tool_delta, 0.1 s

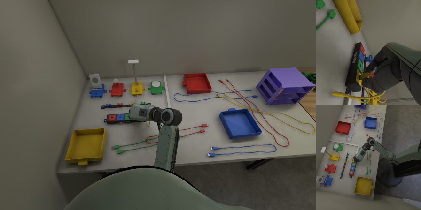R -112 661 462, -20 77 60, -96 -27 2, 2, tips 18 42 148, 21 73 150, 8 54 76, -13 52 67. Base. Head -17 51. Camera 721, 0 78 62, 100 0 0

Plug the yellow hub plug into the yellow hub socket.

R497501503502512495498t502515495i502485495r500500500 B500500500 E501500
